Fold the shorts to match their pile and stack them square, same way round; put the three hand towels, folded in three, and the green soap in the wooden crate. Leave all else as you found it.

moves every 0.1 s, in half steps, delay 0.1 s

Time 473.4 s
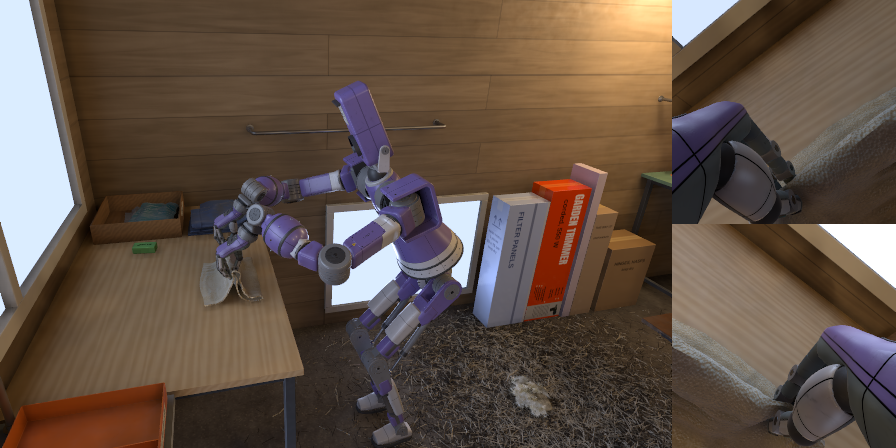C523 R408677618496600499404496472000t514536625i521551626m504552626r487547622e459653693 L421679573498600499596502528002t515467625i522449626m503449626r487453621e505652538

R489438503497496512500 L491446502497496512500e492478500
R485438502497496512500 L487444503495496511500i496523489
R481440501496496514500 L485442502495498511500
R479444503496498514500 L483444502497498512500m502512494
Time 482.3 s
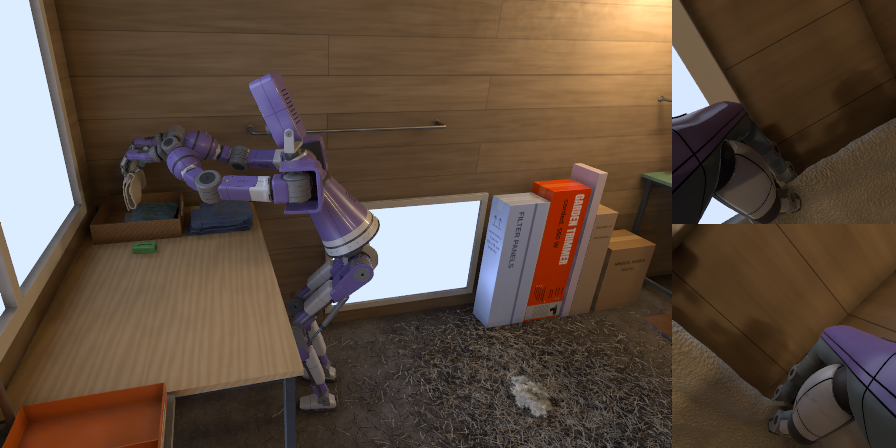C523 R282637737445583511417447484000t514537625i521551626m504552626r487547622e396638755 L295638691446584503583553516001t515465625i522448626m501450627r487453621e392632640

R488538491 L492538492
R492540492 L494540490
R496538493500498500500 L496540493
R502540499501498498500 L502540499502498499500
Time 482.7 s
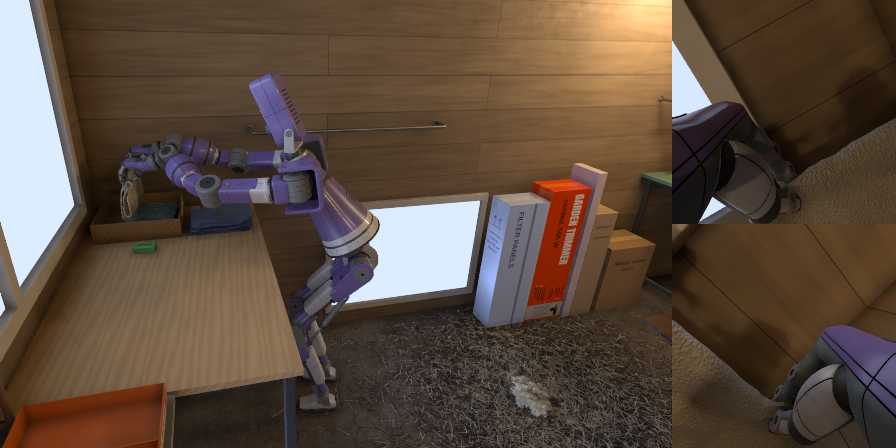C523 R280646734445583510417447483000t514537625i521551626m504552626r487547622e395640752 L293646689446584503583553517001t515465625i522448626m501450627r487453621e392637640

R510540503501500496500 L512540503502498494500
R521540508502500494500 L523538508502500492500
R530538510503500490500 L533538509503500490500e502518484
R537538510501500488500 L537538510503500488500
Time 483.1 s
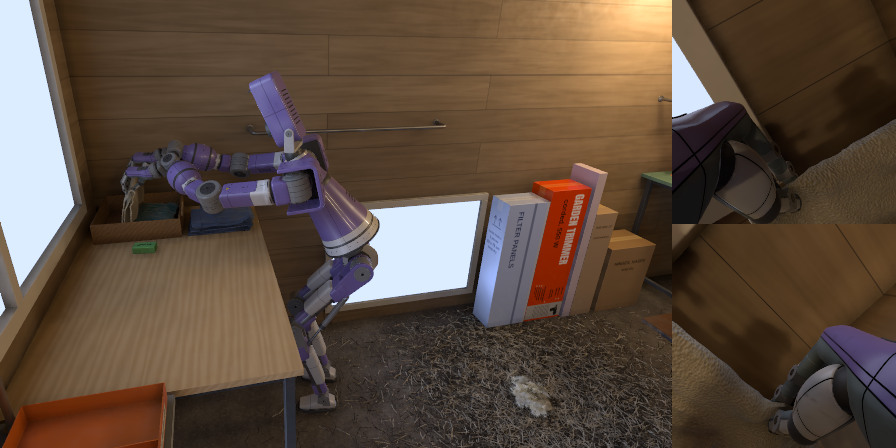C523 R282655735447584510416450482000t514537625i521551626m504552626r487547622e397646754 L295655689449586503585550518001t515465625i522448626m501450627r487453621e393642639

R537538510502500486500 L537538510502500486500
R534538511504500486500 L534536511502500486500
R535536509504500486500 L535536509502500486500
R535536509502500484500 L533536509504500485500
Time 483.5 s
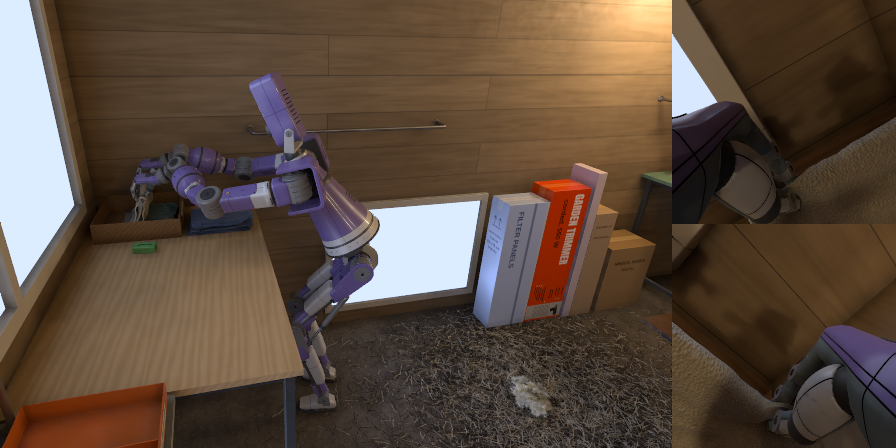C523 R290663737455589512411458481000t514537625i521551626m504552626r487547622e401652760 L303663692457590505589542519001t515465625i522449626m501450627r487453621e394646636

R533536509502500484500 L531536508504500485500
R528536510502500484500 L529536508502500484500
R527536509502500486500e510504517 L527534509502500486500
R527534509504500486500 L527532509504500486500
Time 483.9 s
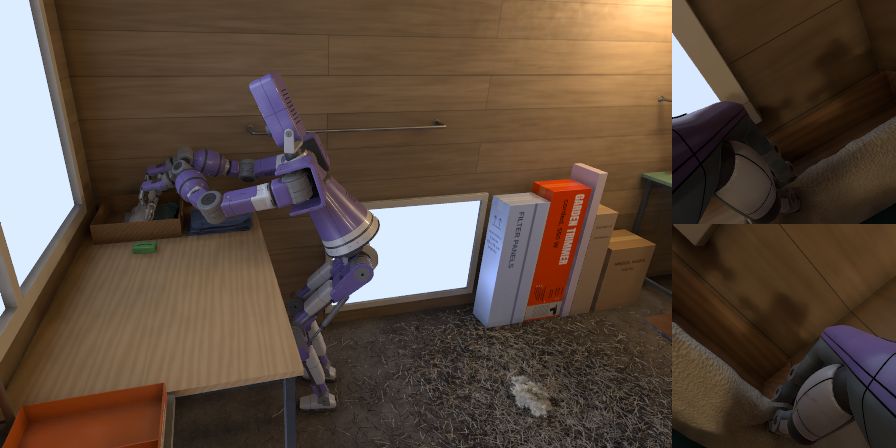C523 R298671739466593514407469480000t514537625i521551626m504552626r487547622e403655763 L311671694467594507593531520001t515465625i522449626m501450626r487453621e395650636

R525530507503500488500 L525530507503500488500
R521530506503500490500 L522530504503500490500
R519530505503500490500 L519530505503500490500e503508497
R517526505501500490500 L517526505501500490500
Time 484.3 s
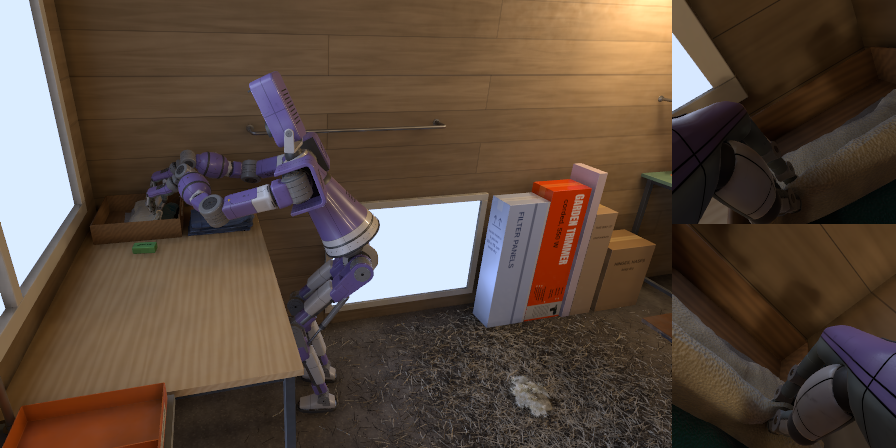C523 R303679741474595516405477480000t514537625i521551626m504552626r487547622e406657767 L316679695475596509595523520001t515466625i522449626m501450626r487453621e396654635

R515522506500500492500 L515522504500500492500
R510512503 L509512505
R504504501501500498500 L504504501
hold
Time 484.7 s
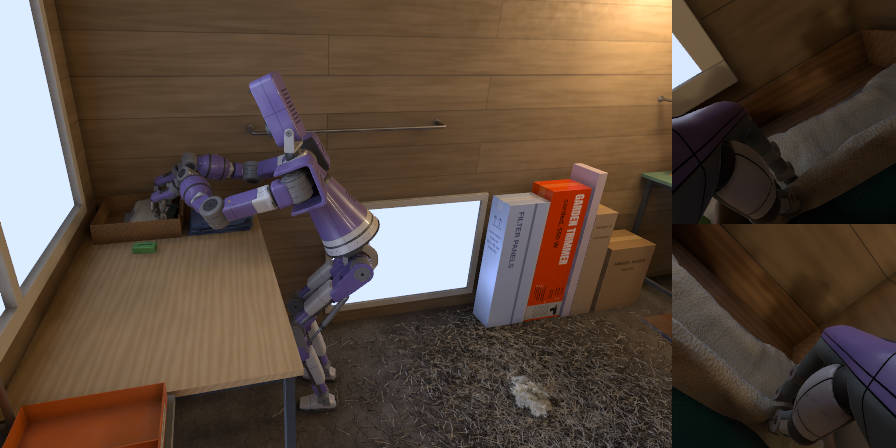C523 R307683742479596516404482480000t515537625i521551626m504552626r487547622e407658768 L320683696480598510596518520001t515466625i522449626m501450626r487453621e396655635

hold
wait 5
Rt504532485i498482491m501491495r500502500 Lt504467485i497520490m503510494r500498500
R502500501t502515493i499496497m500502498r499511501 L502498501501500498500t502483494i499505497m502499498r500492501
R502500501501500498500t501494499i500512500m500514499r500519500 Lt501504499i499488500m501485500r500482501
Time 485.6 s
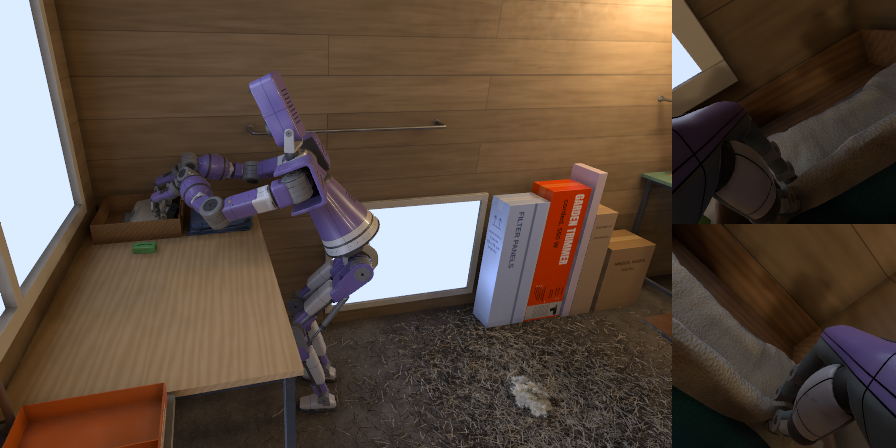C523 R307683742479596517404483480000t515537625i522552626m504552626r487548622e407658768 L320683696480598510596517520002t515466625i522449626m501450626r487452621e396655635

Rt500486500i499516500r500520500 L502500501501500498500t500512500i499483500m502482499
R502500501501500498500t501483501i500518500m500515500r501513499 Lt500514500i499482500m502483499r501490499
R502500501501500498500t500489500i500511499m500508500 L502500501501500496500t500510500i499489499m502491499r500492499
R502500501501500498500t500497500i500503499m500504500 Lt500503500i500497499m501498500
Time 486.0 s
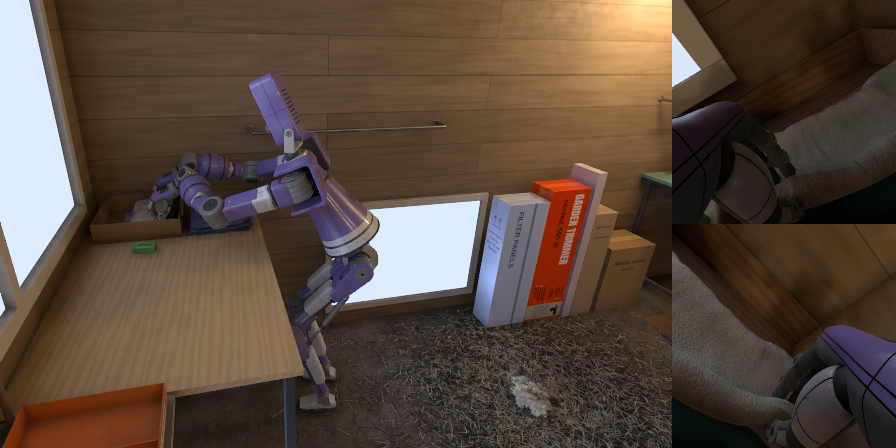C523 R307683742481597517403484480030t515524624i521570626m504569625r487569622e407657768 L320683696482598510597516520031t515476625i521430626m504430625r488435622e396655635

R502500501501500498500i500499500r500501500 L502500501501500498500t500499500
R500500500501500498500
R502500501501500498500 L504498501501500498500i500501500
R512494501502500494500 L512494501501500496500
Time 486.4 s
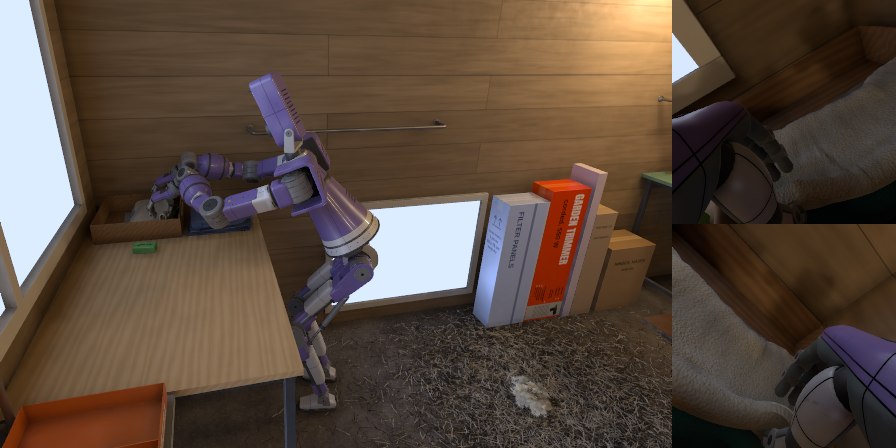C523 R308683742482597517403486480032t515523624i521570625m504570625r488570622e407657767 L321683696483598510597514521032t515477624i521429625m504430625r487430621e396655636

R520488503502500492500 L520488503502500492500
R519480505502500494500 L518482503502500492500
R513474506502500494500 L514474504
R508468502 L508468502501500498500
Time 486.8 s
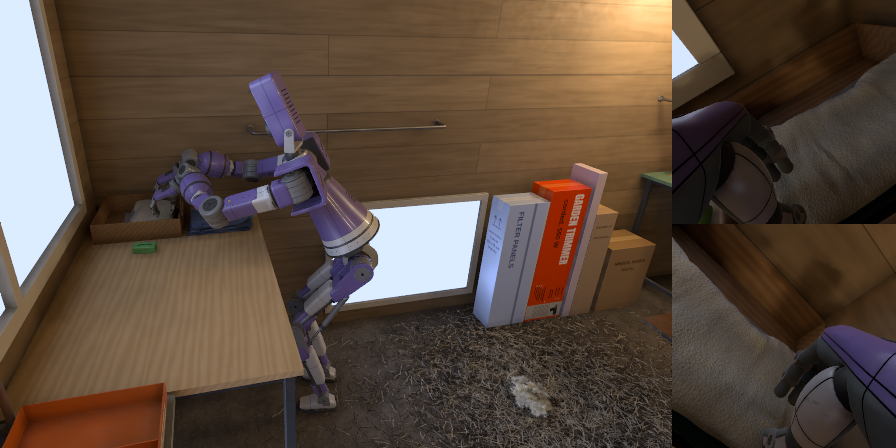C523 R311681743486597518403490479032t515523624i521570625m504570625r488570622e407656769 L324681697487599512597510521031t515476624i521430625m504430625r487430621e396654635

R504464499500500500500 L506464502
R500462500499500504500 L502462501499500504500
R496462499498500508500 L496462501498500508500
R492466498497500510500 L490466497497500510500
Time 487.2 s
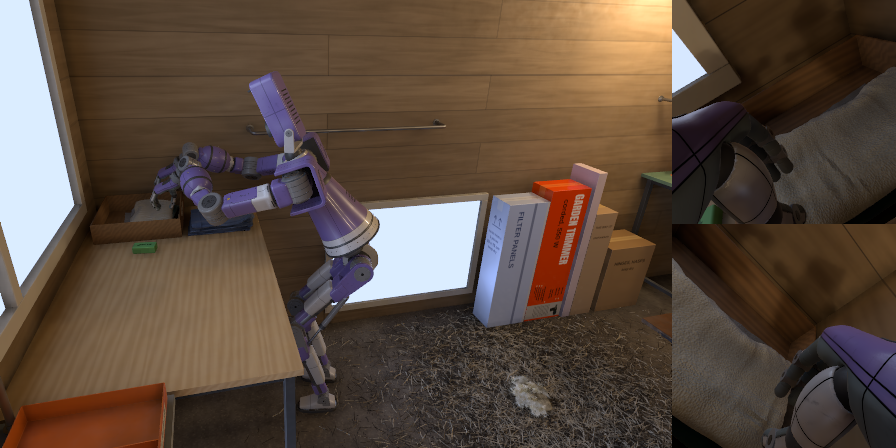C523 R312673743486597518403490479032t515523624i521570625m504570625r488570622e406653769 L325673697487598512597511521031t515476624i521430625m504430625r487430621e395651635

R488466497497500510500 L488466497497500510500
R485468496497500510500 L485468496498500508500e495478497
R483472495497500510500 L483472495498500508500
R481476495498500508500 L481476493498500508500
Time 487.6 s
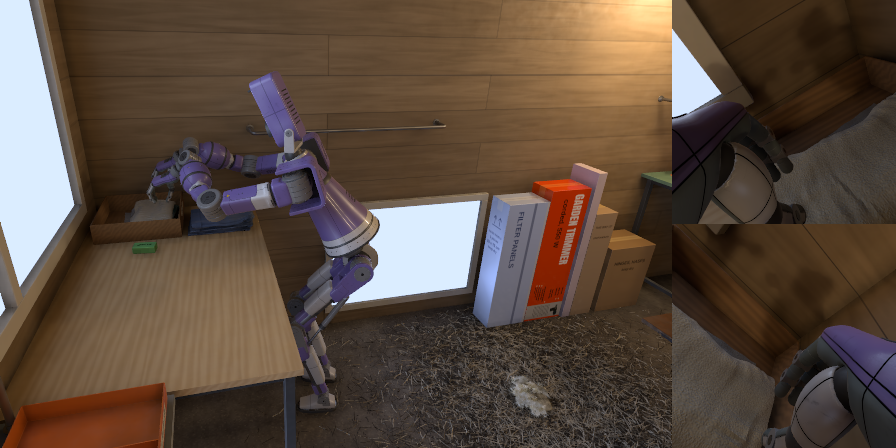C523 R309665742479596517404482480032t515523624i521570625m504570625r488570622e405651769 L323665697480598510596517520031t515476624i521430625m504430625r487430621e394647635

R481478493500500506500 L484478492498500508500
R489486495501500504500 L497476481498502506500
R494494498499500502500 L514476464497504505500
R496496499498500501500 L525476453497504505500
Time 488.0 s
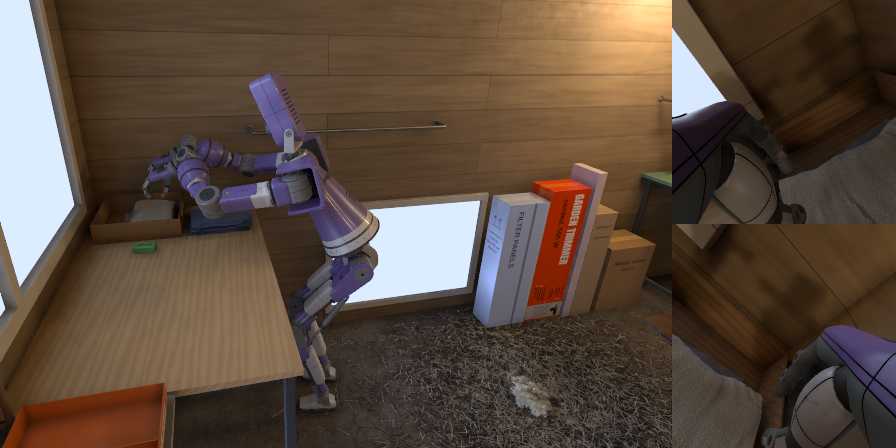C523 R306661741474595516405478480032t515523624i521570625m504570625r488570622e404649767 L320660694475597508595523520031t515476624i521430625m504430625r487430621e393645634

R497496497 L531476446495506505500
R496496499499500502500 L533474436495508505500
R496494499 L534478428493508504500e515496421
R495494497499500502500 L533486424493508504500
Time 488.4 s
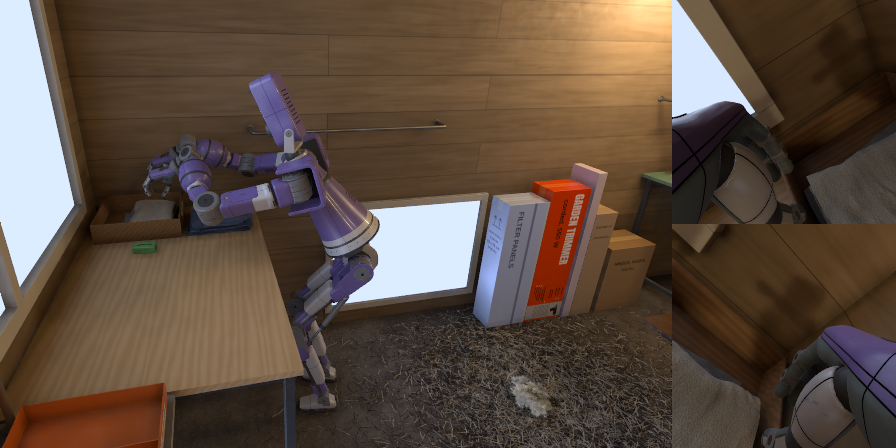C523 R305660741473595515405476480032t515523624i521570625m504570625r488570622e403649767 L326654682471596506595528514031t515476624i521430625m504430625r487430621e395646620

R495494497498500501500 L532492418495510505500
R494494498498500501500 L529498415495512505500
R496494499 L529502413495514505500
R497494497499500502500 L528506416495516505500
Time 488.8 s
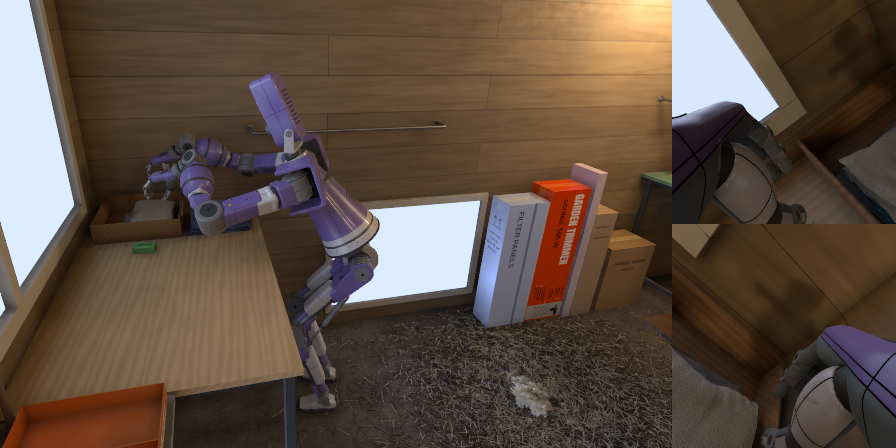C523 R303659740472595514405475480032t515523624i521570625m504570625r488570622e403648766 L333652664467594504594533505031t515476624i521430625m504430625r487430621e402647601

R497494497 L525506422495516503500e559500416
R497496497498498501500 L522510425497514503500e562494423
R497496497 L520512433497512503500
R496498499498500499500 L518512441497510503500
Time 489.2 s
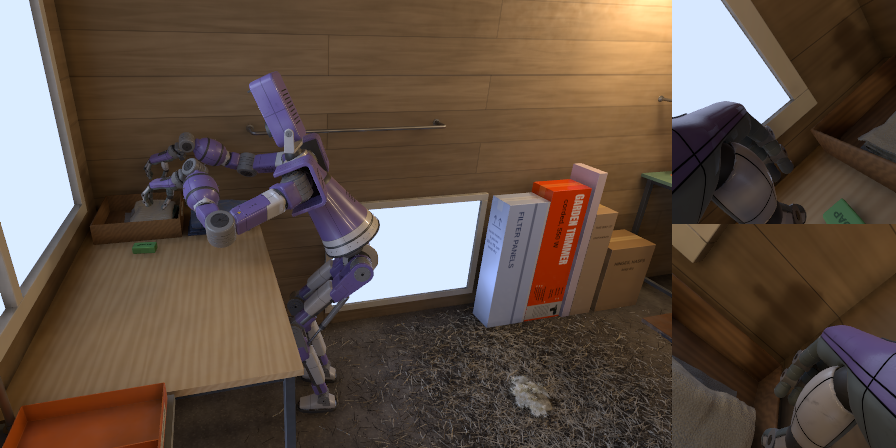C523 R303657740471595512406474480032t515523624i521570625m504570625r488570622e402648766 L339654644464593505593536492031t515476624i521430625m504430625r487430621e418648580

L515512452498508501500
R499500498 L507508473
L502502492500502500500
hold
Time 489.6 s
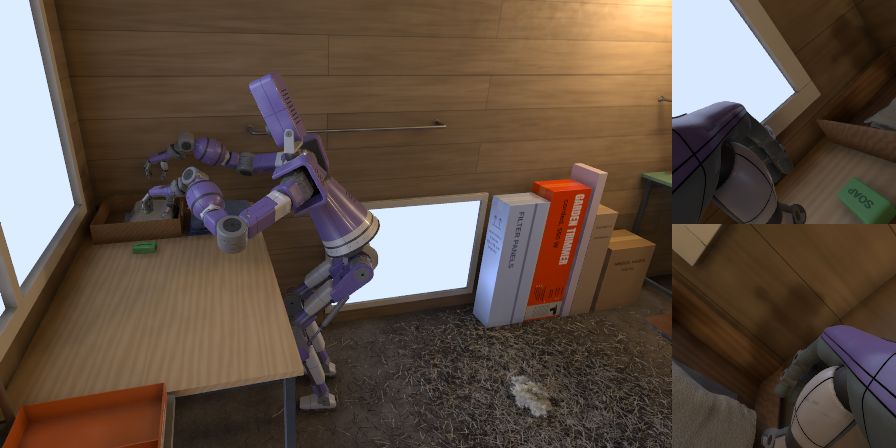C523 R302657739471595512406474480032t515523624i521570625m504570625r488570622e402647765 L342656636463593505592537487031t515476624i521430625m504430625r487430621e425648574

hold
B500500501
B500498508
B501494521
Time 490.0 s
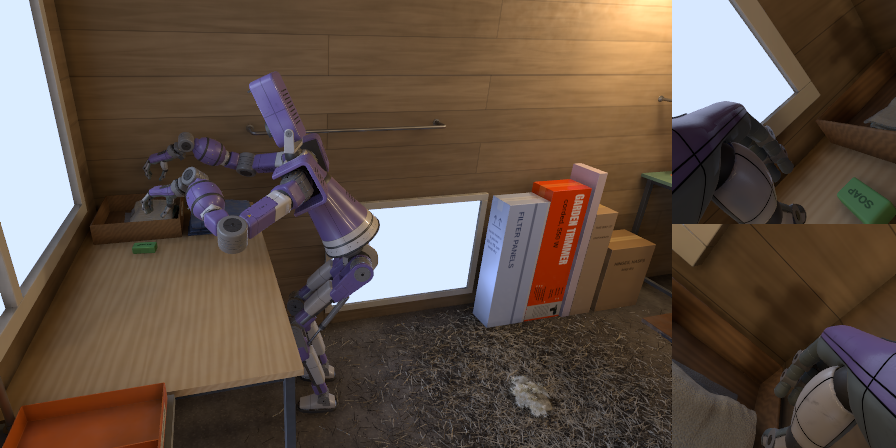C523 R302657739471595512406474480032t515523624i521570625m504570625r488570622e402647765 L342656636463593505592538487031t515476624i521430625m504430625r487430621e425648574

L500500500 B503490536
R499500502 B505487549
B506484558
B506482565
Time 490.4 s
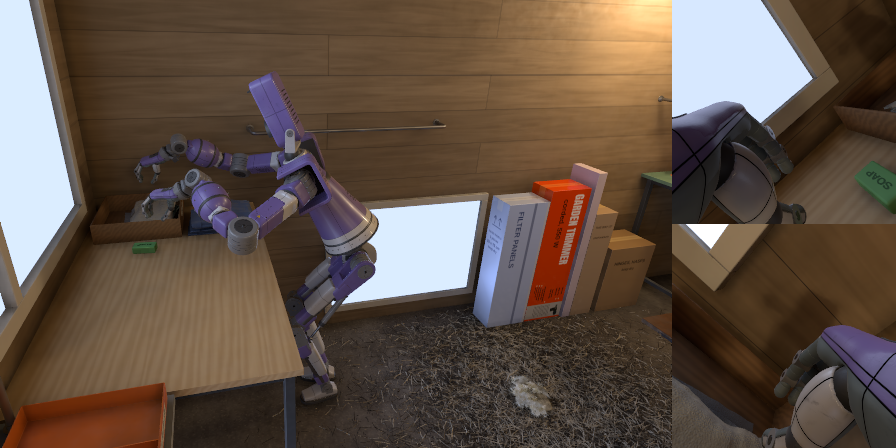C523 R296657724470595509408474470032t515523624i521570625m504570625r488570622e393647759 L346656625462593502593538496031t515476624i521430625m504430625r487430621e435648572

B506481570
B507480572
B507481569
B506483562
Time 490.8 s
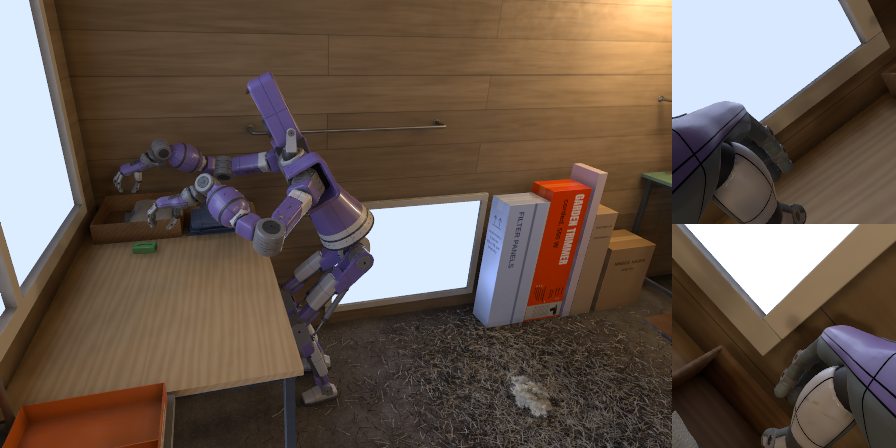C523 R289657691469595503416474452032t515523624i521570625m504570625r488570622e376647746 L358656605463593494591538516031t515476624i521430625m504430625r487430621e457648571

B504486552
B503489539
B502492527
B501497513
